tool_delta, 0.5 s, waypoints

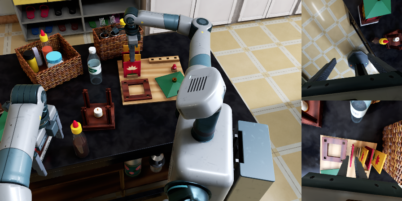R -61 1035 1234, 1 100 0, -16 0 99, 23. L -285 810 487, 0 100 0, 16 0 99, 128. Base. Camera 1188, 3 75 67, 100 -4 0

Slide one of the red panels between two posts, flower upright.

R500500548 L500500500500500500500 B500500500
